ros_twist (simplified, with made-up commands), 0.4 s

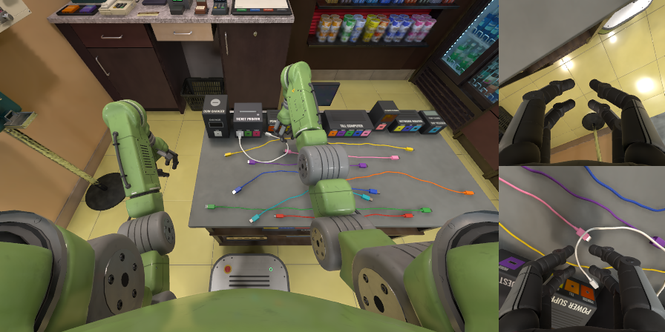R 617 -159 75, -9 -5 -99, -46 89 0, 21, tips 18 -18 147, 18 18 147, -18 19 147, -18 -19 147. L 452 311 80, -2 -3 -100, -87 50 0, 21, tips 18 18 147, 18 -18 146, -18 -18 147, -18 18 147. Base. Head 0 58. Camera 103 1 660, 53 0 -85, 0 -100 0

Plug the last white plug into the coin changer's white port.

right_twist: {linear: {x: 0.010, y: -0.012, z: -0.043}, angular: {x: 0.01, y: 0.00, z: -0.13}}
right_gripper: {position: 0.021}
right_thumb: {thumb_x: 0.000, thumb_y: 0.000, thumb_z: 0.000}
right_index: {index_x: 0.000, index_y: 0.000, index_z: 0.000}
right_middle: {middle_x: 0.000, middle_y: 0.000, middle_z: 0.000}
right_ring: {ring_x: 0.000, ring_y: 0.000, ring_z: 0.000}
left_twist: {linear: {x: 0.000, y: 0.000, z: 0.000}, angular: {x: 0.00, y: 0.00, z: 0.00}}
left_gripper: {position: 0.021}
left_thumb: {thumb_x: 0.000, thumb_y: 0.000, thumb_z: 0.000}
left_index: {index_x: 0.000, index_y: 0.000, index_z: 0.000}
left_middle: {middle_x: 0.000, middle_y: 0.000, middle_z: 0.000}
left_ring: {ring_x: 0.000, ring_y: 0.000, ring_z: 0.000}
cmd_vel: {linear: {x: 0.000, y: 0.000}, angular: {z: 0.000}}
head: {pan: 0.00, tilt: 0.00}
